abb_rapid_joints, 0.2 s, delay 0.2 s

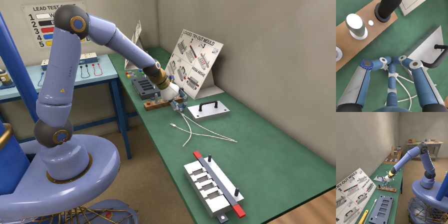R joints -41 21 -7 114 -31 20 112, 522 253 17, 50 8 -86, 57 -78 25, 6, tips 0 -11 146, 9 6 146, -9 5 146. Torso joints 427. Base. Camera 387 -556 532, 7 83 -55, 99 -11 -4
MoveAbsJ [-40.7,21.2,-7.2,114.1,-30.8,19.7,112.2], vmax, fine, tool0;
g_MoveTo 5.6;
Set_thumb [0.0,-11.0,146.0];
Set_index [9.3,5.5,146.3];
Set_middle [-9.0,5.3,146.3];
Set_torso [426.8];
Set_base [0.0,0.0,0.0];

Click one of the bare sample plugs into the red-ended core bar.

MoveAbsJ [-44.3,18.6,-9.6,118.3,-33.0,18.8,115.7], vmax, fine, tool0;
g_MoveTo 6.8;
Set_thumb [0.0,-11.5,146.8];
Set_index [9.3,5.8,146.3];
Set_middle [-9.2,5.7,146.5];
Set_base [-0.1,0.0,0.0];
